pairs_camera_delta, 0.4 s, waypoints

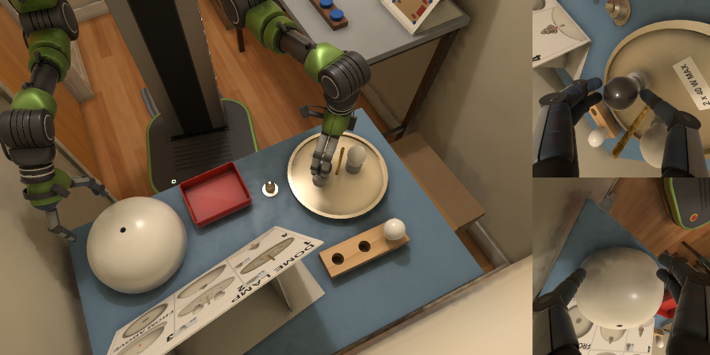R -415 82 868, 27 52 81, 33 -84 43, 99, tips 0 -59 146, 12 58 147, -12 58 147. L 135 -31 891, -18 85 49, 36 -41 84, 53, tips 0 35 146, 12 -34 147, -12 -34 147. Base. Camera 868, -5 -46 -89

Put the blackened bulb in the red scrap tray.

R: position x=+0 y=+0 z=+0 grip=-1 thumb thumb_x=+0 thumb_y=+0 thumb_z=+0 index index_x=+0 index_y=+0 index_z=+0 middle middle_x=+0 middle_y=+0 middle_z=+0 | L: position x=+0 y=+1 z=+0 rotation rx=+0.0 ry=+0.0 rz=-0.1 grip=-32 thumb thumb_x=+0 thumb_y=-23 thumb_z=-5 index index_x=+0 index_y=+18 index_z=-4 middle middle_x=+0 middle_y=+18 middle_z=-4 | base forward=+0 left=+0 turn_left=+0.0
